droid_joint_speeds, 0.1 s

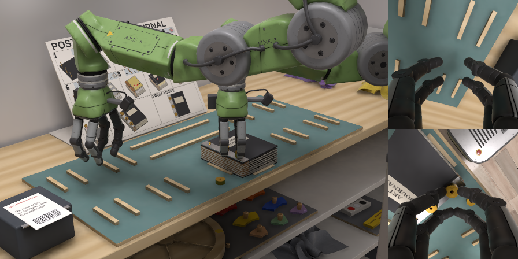R joints -43 -15 45 74 133 131 38, 355 61 69, 0 0 -100, -75 66 0, 15, tips 18 -17 147, 18 14 146, -18 7 143, -18 -5 143. L joints 18 -18 78 37 40 -119 -49, 481 329 110, 0 0 -100, -32 95 0, 32, tips 18 24 147, 18 -24 146, -18 -24 147, -18 24 146. Torso joints 768. Base. Camera -495 939 626, 69 -62 -38, -67 -74 -2

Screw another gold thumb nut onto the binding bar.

[-0.07, -0.17, 0.33, -0.14, -0.02, 0.02, -1.72, 0.87, 0.000, -0.022, 0.006, 0.000, 0.027, 0.007, 0.000, 0.017, 0.005, 0.000, -0.016, 0.006, 0.00, -0.01, 0.01, 0.01, 0.00, 0.00, 0.00, 0.74, 0.000, 0.000, 0.000, 0.000, 0.000, 0.000, 0.000, 0.000, 0.000, 0.000, 0.000, 0.000, 0.000, 0.000, 0.000, 0.00]
